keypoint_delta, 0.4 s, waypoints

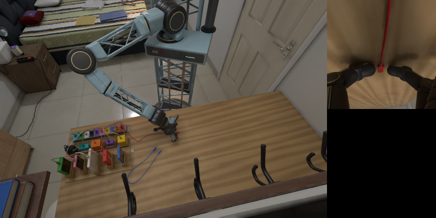R 46 1007 515, 42 90 11, -7 -9 99, 23, tips 0 -24 159, 30 125 157, 0 22 160, -30 123 159. Camera 1016, -3 81 58, 100 4 0

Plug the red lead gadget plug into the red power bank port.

R500505501501501495501500504t500500499i500500500m500500500r500502498
